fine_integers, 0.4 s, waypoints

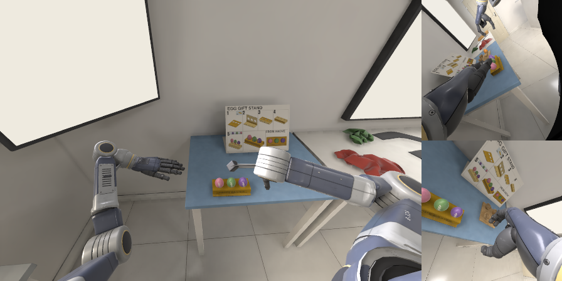R 426 -273 1013, -3 -29 -96, 92 -38 9, 60, tips 15 9 124, 24 84 126, 7 84 126, -10 40 66, -22 39 60. L 534 138 936, -1 -30 -95, 4 95 -30, 30, tips 56 -104 75, 27 -144 97, 4 -153 102, -17 -144 98, -40 -121 88. Camera 120 -14 1437, 79 -12 -59, -15 -99 0
42553,-27280,101258,24164,16041,-2715,6032,1534,909,12431,2418,8436,12567,652,8448,12551,-1024,4013,6576,-2160,3927,5973,53444,13753,93568,-577,-30994,4742,2988,5558,-10373,7480,2691,-14379,9693,409,-15343,10167,-1727,-14446,9768,-3965,-12076,8801

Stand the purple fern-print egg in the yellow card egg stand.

done
